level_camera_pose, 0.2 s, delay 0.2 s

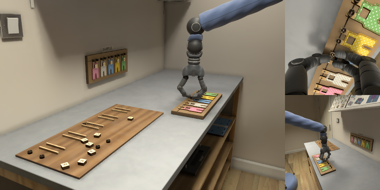R 259 389 1285, 0 100 0, 99 0 -15, 7, tips 0 -17 159, 15 15 160, -15 10 159. Base. Camera 418, 0 28 96, 100 -1 0
R565597571500600500599500485007t500500500i500500500m500500500 B500500500

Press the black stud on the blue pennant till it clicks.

R565595571500600500599500485015t500497500i500504500m500508501
